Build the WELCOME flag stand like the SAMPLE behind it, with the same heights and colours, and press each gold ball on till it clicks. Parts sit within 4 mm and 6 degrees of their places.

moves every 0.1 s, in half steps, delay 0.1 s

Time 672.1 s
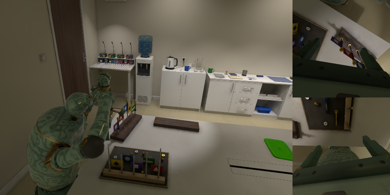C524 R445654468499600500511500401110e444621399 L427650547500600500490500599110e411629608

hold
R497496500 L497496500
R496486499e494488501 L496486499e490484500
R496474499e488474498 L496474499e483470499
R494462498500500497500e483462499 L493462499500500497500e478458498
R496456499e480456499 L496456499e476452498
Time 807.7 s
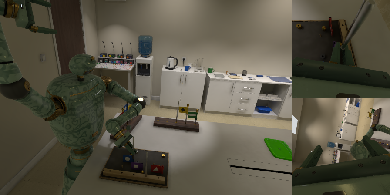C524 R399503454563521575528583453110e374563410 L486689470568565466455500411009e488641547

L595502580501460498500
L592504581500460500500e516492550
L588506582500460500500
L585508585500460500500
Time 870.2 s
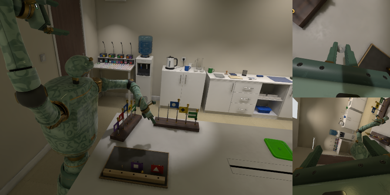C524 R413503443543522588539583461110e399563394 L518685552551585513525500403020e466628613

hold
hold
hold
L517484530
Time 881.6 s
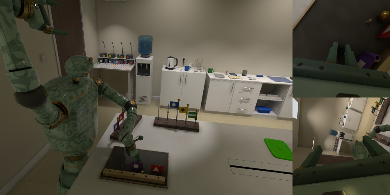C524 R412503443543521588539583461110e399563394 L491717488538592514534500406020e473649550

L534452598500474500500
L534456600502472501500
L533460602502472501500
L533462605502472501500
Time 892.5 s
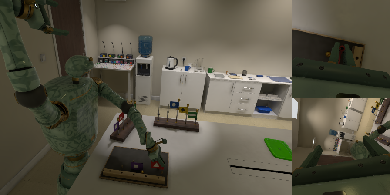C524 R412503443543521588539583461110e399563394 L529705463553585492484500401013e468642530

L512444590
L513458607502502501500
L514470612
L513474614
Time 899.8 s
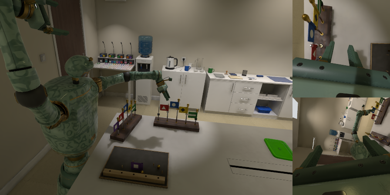C524 R412503443543521588539583461110e399563394 L546650580547586483465501406037e457615624

L477562411500512503500
L476560410500512503500
L476558410502512501500
L476556410502512501500
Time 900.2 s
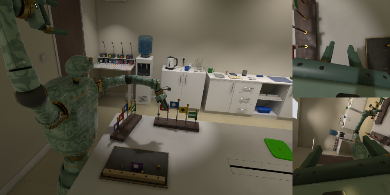C524 R412503443543521588539583461110e399563394 L541663561544587480458501409037e461619620

L475554407500512503500
L475550407500512503500e529518459
L477548406499512502500e530516454
L477546406500512500500
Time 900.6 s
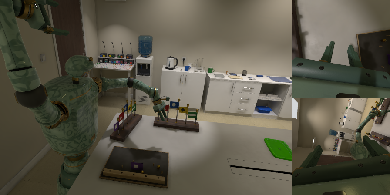C524 R413503443543521588539583461110e399563394 L536674542541588477450501414037e467624612

L474546403502514501500
L475540402502514501500
L475538402500514503500
L473534400500512503500
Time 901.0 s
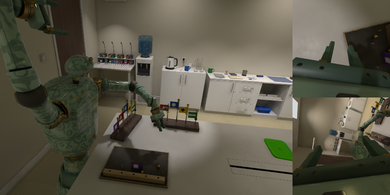C524 R413503443543521588539583461110e399563394 L530684521537589474442501419037e474628600

L473532400502512501500
L473534400502514501500
L475536402502514501500
L476540403502512501500
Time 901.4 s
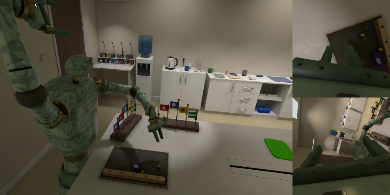C524 R412503443543521588539583461110e399563394 L525691500533590471434500425037e478633584

L479546405502512501500
L484556412502510501500
L490564421500510500500
L497560443
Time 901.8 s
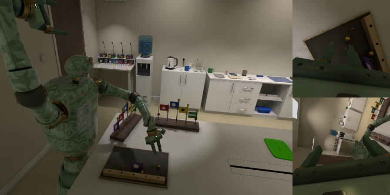C524 R412503443543521588539583461110e399563394 L521702480529591470428501430037e479639565

L503550468
L503528490500502500500
hold
hold
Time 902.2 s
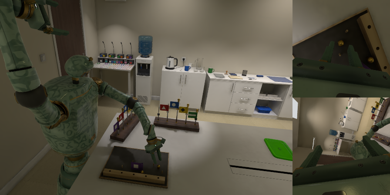C524 R412503443543521588539583461110e399563394 L521711474528591470426501433037e476645555

hold
L504522495
L508544491
L508550491
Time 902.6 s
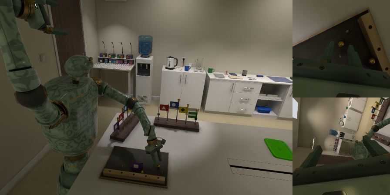C524 R412503443543521588539583461110e399563394 L521714473528591469426500433037e475645554

L508538494498498499500
L504522498
L501506498
hold
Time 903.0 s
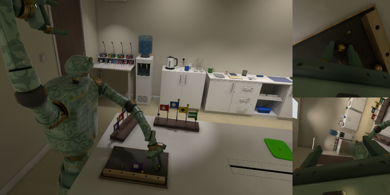C524 R412503443543521588539583461110e399563394 L523721472529591469427500432037e472649549

hold
L499498502500500500464
hold
hold
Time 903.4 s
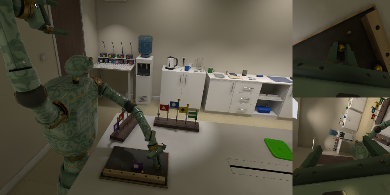C524 R412503443543521588539583461110e399563394 L523721472529591469427500432020e472649549

hold
L500500500
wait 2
L501464511
L504430524500496500500e529462547
L507414548500492500500
L508418569502488501500
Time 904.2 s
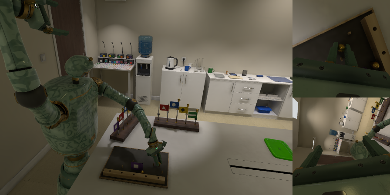C524 R412503443543521588539583461110e399563394 L523714474530590469428500431020e475646553

L514426587500486503500
L515434595499484502500
L516444601500484500500
L516450604500482500500
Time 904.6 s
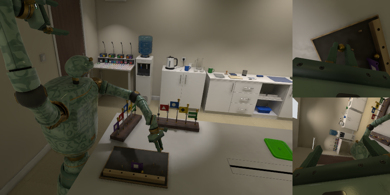C524 R412503443543521588539583461110e399563394 L526699491532590472435500424020e479638571

L517454605502482501500
L516454606502482501500
L516454606500482500500
L516454606500482500500
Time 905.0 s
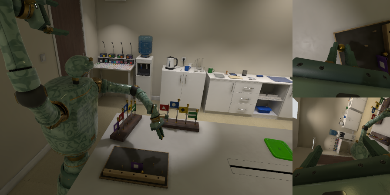C524 R412503443543521588539583461110e399563394 L530689512535591477445500417020e477632589

L516454606502482501500e474466569
L518454608502482501500e472464565
L516454606500482500500
L515456605500482500500
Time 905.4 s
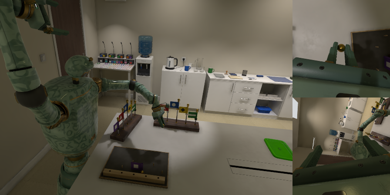C524 R412503443543521588539583461110e399563394 L533679535538591482456500410020e472625605

L515454605500482500500
L516456606500482500500
L516458606502482501500
L516462606502482501500
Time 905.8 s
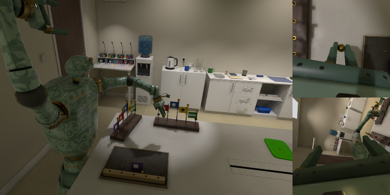C524 R412503443543521588539583461110e399563394 L537670557540590487468500405020e464621616

L516468606500484500500
L516474609500486500500
L517482612500486500500
L517492612500488500500
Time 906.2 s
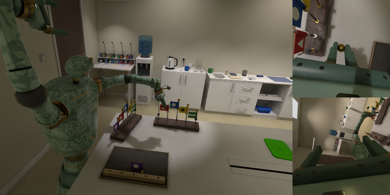C524 R412503443543521588539583461110e399563394 L541663580541591491480500402020e458618624

L517504612501492498500e476498519
L516514606501494498500e483498514
L513518588
L509516562
